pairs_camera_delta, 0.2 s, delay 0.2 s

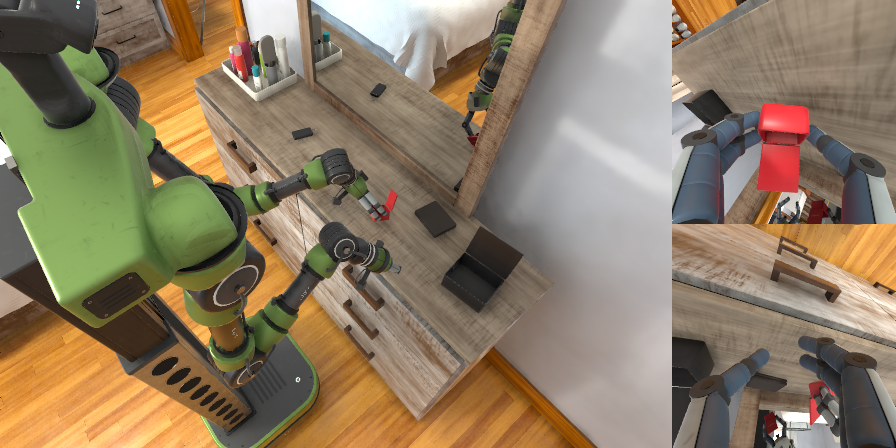R 123 109 1127, 24 20 95, -89 -33 30, 32, tips 0 -25 145, 12 24 147, -12 24 147. L 124 -44 1250, 61 62 48, -21 -46 86, 45, tips 0 30 145, 12 -32 147, -12 -32 147. Camera 2055, -2 -56 -83

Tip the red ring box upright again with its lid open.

R: position x=+0 y=+0 z=+0 thumb thumb_x=+0 thumb_y=+0 thumb_z=+0 index index_x=+0 index_y=+0 index_z=+0 middle middle_x=+0 middle_y=+0 middle_z=+0 | L: position x=+44 y=+15 z=-31 rotation rx=-18.5 ry=-19.5 rz=-16.6 grip=-15 thumb thumb_x=+0 thumb_y=-13 thumb_z=-3 index index_x=+0 index_y=+11 index_z=-2 middle middle_x=+0 middle_y=+11 middle_z=-2
